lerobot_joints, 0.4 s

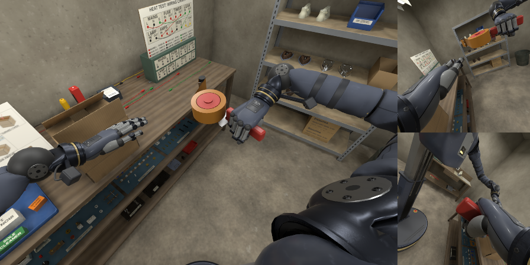R joints 31 83 -36 109 139 -82 -87, 346 -300 371, -7 31 -95, -23 92 32, 0, tips 17 58 103, 20 35 75, 5 33 75, -7 25 71, -18 27 73. L joints 59 43 -70 111 81 -33 4, 486 -10 347, -2 -49 -87, -53 74 -41, 30, tips 55 -104 75, 27 -143 97, 4 -153 102, -18 -145 97, -40 -123 85. Torso joints 871. Base. Head -28 48. Camera 114 -41 782, 60 -31 -74, -47 -88 0
{"right_j1.pos": 31.4, "right_j2.pos": 83.2, "right_j3.pos": -35.9, "right_j4.pos": 108.7, "right_j5.pos": 138.7, "right_j6.pos": -81.7, "right_j7.pos": -87.2, "right_grip.pos": 0, "right_thumb_x.pos": 16.5, "right_thumb_y.pos": 58.5, "right_thumb_z.pos": 102.9, "right_index_x.pos": 20.1, "right_index_y.pos": 35.3, "right_index_z.pos": 74.8, "right_middle_x.pos": 4.9, "right_middle_y.pos": 33.4, "right_middle_z.pos": 74.9, "right_ring_x.pos": -7.5, "right_ring_y.pos": 25.3, "right_ring_z.pos": 71.2, "right_little_x.pos": -18.2, "right_little_y.pos": 27.0, "right_little_z.pos": 72.8, "left_j1.pos": 58.6, "left_j2.pos": 43.1, "left_j3.pos": -69.6, "left_j4.pos": 110.5, "left_j5.pos": 81.1, "left_j6.pos": -33.4, "left_j7.pos": 3.8, "left_grip.pos": 31, "left_thumb_x.pos": 55.4, "left_thumb_y.pos": -103.8, "left_thumb_z.pos": 74.7, "left_index_x.pos": 26.7, "left_index_y.pos": -143.5, "left_index_z.pos": 96.8, "left_middle_x.pos": 4.3, "left_middle_y.pos": -153.2, "left_middle_z.pos": 102.0, "left_ring_x.pos": -17.6, "left_ring_y.pos": -144.7, "left_ring_z.pos": 97.3, "left_little_x.pos": -39.9, "left_little_y.pos": -123.1, "left_little_z.pos": 84.9, "t1.pos": 871.1, "forward.pos": 0.0, "left.pos": 0.0, "turn_left.pos": 0.0, "pan.pos": -28.0, "tilt.pos": 47.8}

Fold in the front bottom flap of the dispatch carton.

{"right_j1.pos": 31.6, "right_j2.pos": 83.1, "right_j3.pos": -35.7, "right_j4.pos": 109.1, "right_j5.pos": 138.5, "right_j6.pos": -81.3, "right_j7.pos": -87.2, "right_grip.pos": 0, "right_thumb_x.pos": 22.0, "right_thumb_y.pos": 80.0, "right_thumb_z.pos": 83.0, "right_index_x.pos": 19.5, "right_index_y.pos": 34.6, "right_index_z.pos": 69.8, "right_middle_x.pos": 4.7, "right_middle_y.pos": 32.7, "right_middle_z.pos": 72.8, "right_ring_x.pos": -8.2, "right_ring_y.pos": 24.9, "right_ring_z.pos": 68.1, "right_little_x.pos": -15.2, "right_little_y.pos": 25.6, "right_little_z.pos": 64.2, "left_j1.pos": 58.5, "left_j2.pos": 43.5, "left_j3.pos": -69.4, "left_j4.pos": 110.5, "left_j5.pos": 81.8, "left_j6.pos": -33.3, "left_j7.pos": 3.2, "left_grip.pos": 30, "left_thumb_x.pos": 55.4, "left_thumb_y.pos": -104.2, "left_thumb_z.pos": 75.0, "left_index_x.pos": 26.8, "left_index_y.pos": -143.3, "left_index_z.pos": 96.9, "left_middle_x.pos": 4.2, "left_middle_y.pos": -153.2, "left_middle_z.pos": 102.1, "left_ring_x.pos": -17.5, "left_ring_y.pos": -144.8, "left_ring_z.pos": 97.6, "left_little_x.pos": -40.1, "left_little_y.pos": -123.3, "left_little_z.pos": 84.7, "t1.pos": 871.3, "forward.pos": 90.6, "left.pos": 8.1, "turn_left.pos": 10.5, "pan.pos": -28.0, "tilt.pos": 47.8}
